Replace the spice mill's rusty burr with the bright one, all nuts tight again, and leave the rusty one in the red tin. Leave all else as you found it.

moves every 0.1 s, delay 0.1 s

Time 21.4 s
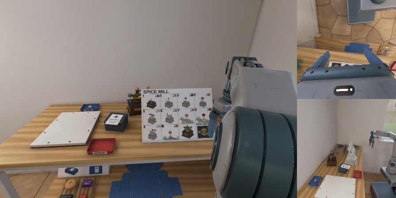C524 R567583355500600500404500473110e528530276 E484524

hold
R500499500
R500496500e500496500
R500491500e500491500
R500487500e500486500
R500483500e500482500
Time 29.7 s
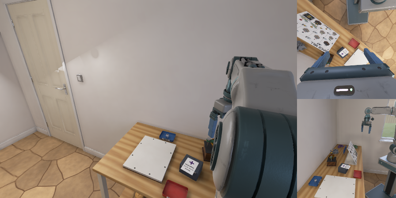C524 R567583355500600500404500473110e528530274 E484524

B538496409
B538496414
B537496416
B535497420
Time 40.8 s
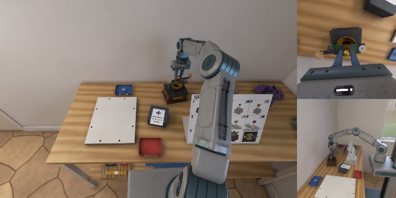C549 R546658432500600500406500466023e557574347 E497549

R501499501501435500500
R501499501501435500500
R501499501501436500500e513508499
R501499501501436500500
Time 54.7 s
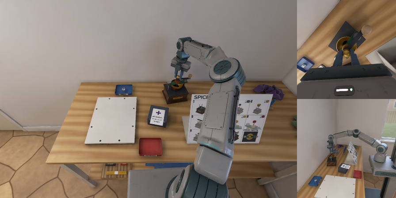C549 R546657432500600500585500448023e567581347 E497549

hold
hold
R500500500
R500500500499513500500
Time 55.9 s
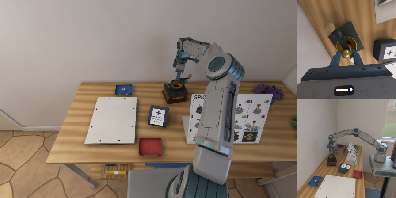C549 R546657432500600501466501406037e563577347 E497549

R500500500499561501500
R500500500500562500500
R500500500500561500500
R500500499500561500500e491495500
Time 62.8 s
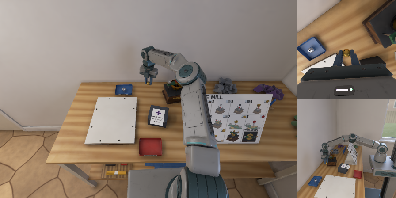C549 R494673432500600499592500461023e538594358 E497549

R474551501
R485545501500502500500
R494528501
hold
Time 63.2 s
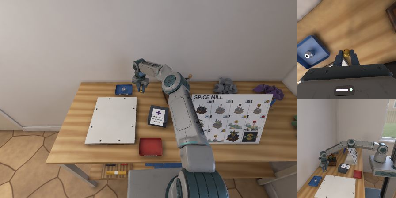C549 R483694432500600500591500458023e526608360 E497549

R500499500
hold
hold
R500507499
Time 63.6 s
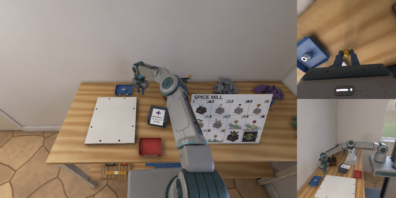C549 R482696432500600500591500458023e525610360 E497549

R500513498
R499514499
R499509500501500500500
R500504500
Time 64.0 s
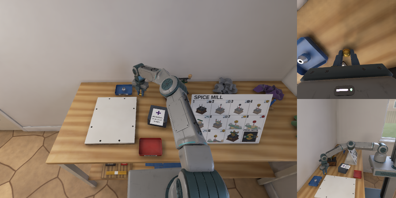C549 R482700432500600500591500458023e525612360 E497549

hold
hold
hold
R500500500500500500521
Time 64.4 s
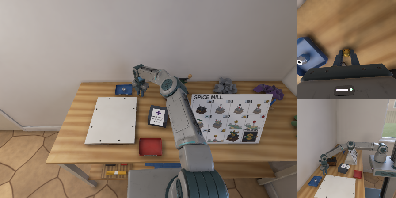C549 R482701432500600501591500458023e525612360 E497549

hold
hold
hold
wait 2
R501487499e505493501
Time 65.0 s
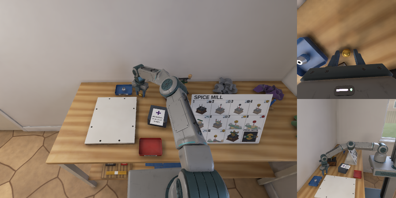C549 R482701432500600501591500458044e525612360 E497549

R502472499500502500500e509483500
R507451500500509500500e512469499
R515440499499517500500e517459495
R528436499500521500500e526455494
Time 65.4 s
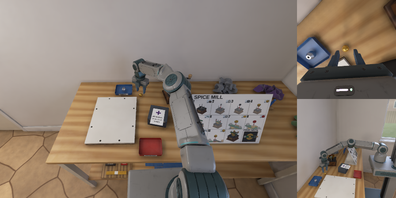C549 R484688432500600501587500450044e528606360 E497549

R542442499500522500500
R554451499499523500500
R560460499499523500500
R565467499499523500500
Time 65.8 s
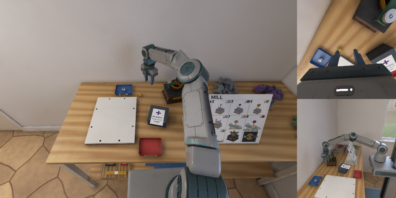C549 R501665432500600501567500426044e540588356 E497549

R567470499499522500500
R568473499499522500500
R567475500500522500500e533487486
R563480500500521500500
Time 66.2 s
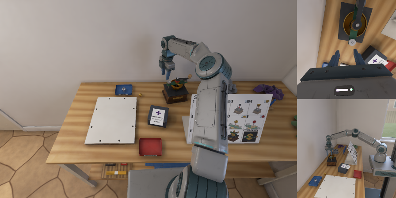C549 R528654432500600500541500409044e555578350 E497549

R554486500500517500500
R532493500500510500500
R512497500500504500500
hold
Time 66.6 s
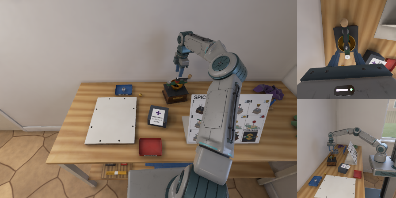C549 R546649432500600500522501402044e564576346 E497549

hold
hold
R499511500
R499522500
R499528500
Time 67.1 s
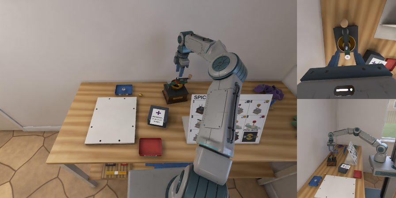C549 R546650432500600500521501402044e564576346 E497549

R500525501
R500518500
R500513500
hold
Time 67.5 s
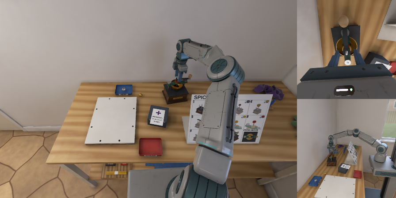C549 R546660432500600500522500402044e565580348 E497549

R500502500
hold
hold
R500500500500500500460
R500500500500500500460
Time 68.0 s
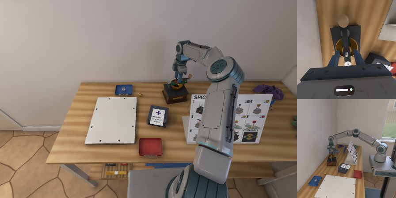C549 R546661432500600500522500402044e565581348 E497549

R500500500500500500474
hold
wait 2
R500488500
R500477500
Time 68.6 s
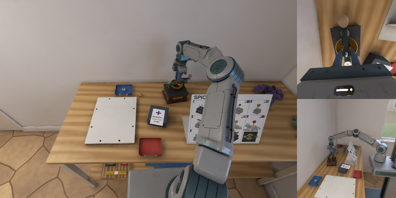C549 R546661432500600500522500402025e565581348 E497549

R500468500
R499466500
R493457501500495500500e492488497
R483451501499490499500e486490499
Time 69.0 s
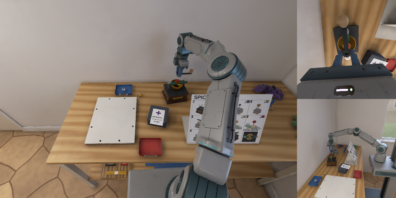C549 R546649432500600500522500402025e564576346 E497549

R463464503500486499500
R445488506500485500500
R438516507500485500500
R440533507500485500500
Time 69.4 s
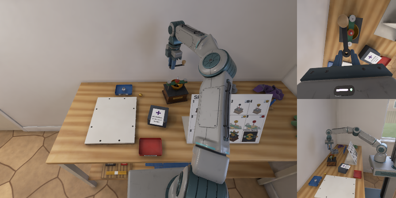C549 R529637434500600500540500408025e556574348 E497549

R449547506500485500500
R457555505500485500500
R467563504501485500500
R476566503501485500500
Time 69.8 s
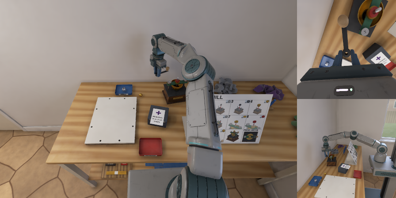C549 R510657436500600500559499419025e544584354 E497549

R487569502501485500500e494540512
R494569502501486500500e496541510
R498564501501487500500e497539508
R500554500501489500500
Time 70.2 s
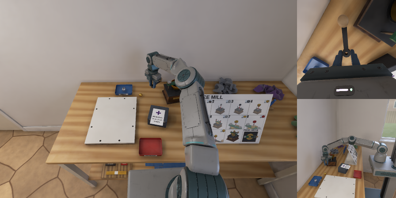C549 R504685436500600500574500433025e540599359 E497549

R500532500501493500500
R501512500
hold
hold
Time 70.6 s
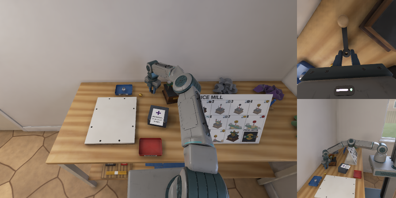C549 R504697436500600501579500439025e539608360 E497549

hold
R500506501
R500512501499500500500
R500513500
R500508500
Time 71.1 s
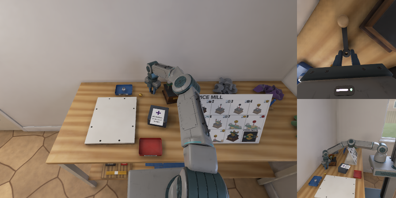C549 R504699436500600500579500439025e538610360 E497549

R500504500
R500502500
hold
hold
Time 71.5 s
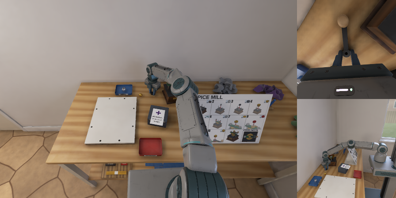C549 R504701437500600500579500439025e537612360 E497549

R500501500
R500502500
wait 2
R500501500
R500501500500500500519
hold
R500500500
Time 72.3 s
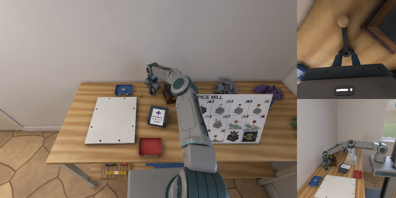C549 R504701437500600500579500439039e537612360 E497549

hold
hold
hold
R500478500
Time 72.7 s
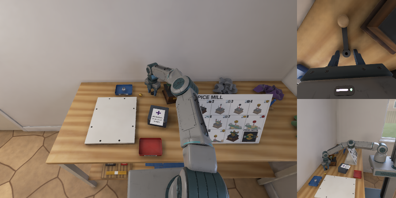C549 R504701437500600500579500439044e537612360 E497549

R501457499500503500500
R502447499500522500500
R505454498500543500500
R507457499500555500500e506470494
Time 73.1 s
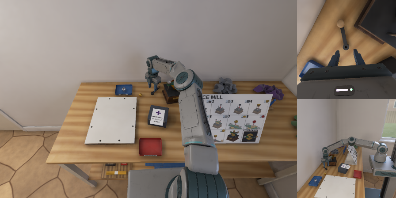C549 R505686437500600500566500425044e539603360 E497549

R512458498499557500500
R517460497499557500500
R521463498500557500500
R525465497500557500500
